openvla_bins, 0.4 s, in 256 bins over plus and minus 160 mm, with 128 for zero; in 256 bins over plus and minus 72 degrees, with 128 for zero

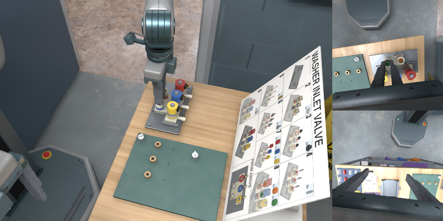R -258 204 526, 0 63 78, 36 -72 59, 128. L -19 -40 944, 0 63 78, 26 -75 61, 16. Camera 776, 0 -63 -78

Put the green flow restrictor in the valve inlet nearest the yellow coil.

128 128 128 128 128 128 255 128 132 134 128 128 128 27
